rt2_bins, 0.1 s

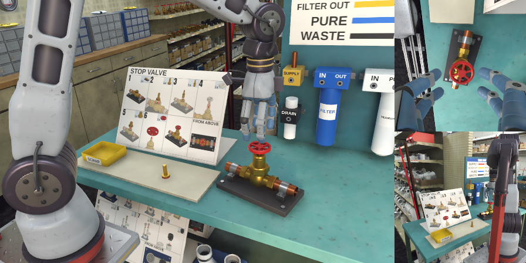R 665 -334 191, 0 0 -100, 100 4 0, 61, tips 18 -39 147, 18 38 147, -18 38 147, -18 -38 147. Camera 20 -535 514, 78 46 -43, 47 -88 -7

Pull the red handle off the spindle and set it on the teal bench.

0 128 128 120 128 128 128 131 128 128 128 128 128 128 128 128 128 128 128 128
